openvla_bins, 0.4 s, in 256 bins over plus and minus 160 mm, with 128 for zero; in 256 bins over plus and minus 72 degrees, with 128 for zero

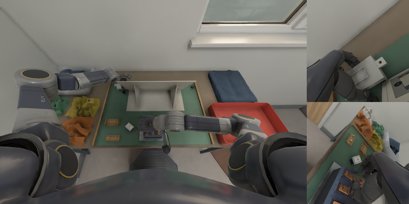R -36 149 573, -1 32 95, -100 -4 0, 10, tips 18 29 107, 18 65 108, 6 44 78, -10 40 66, -22 40 59. L -237 -142 828, 0 53 85, 1 85 -53, 62, tips 15 -7 124, 24 -84 125, 6 -84 125, -9 -41 66, -21 -39 60. Base. Head 0 58. Camera 1472, 0 -53 -85

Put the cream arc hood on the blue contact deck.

131 117 114 127 129 131 29 128 128 128 128 128 128 129 129 127 128 128 128 128 127 129 123 123 120 128 128 128 120 129 115 126 127 135 127 128 136 126 127 128 125 129 128 126 128 128 128 128 128
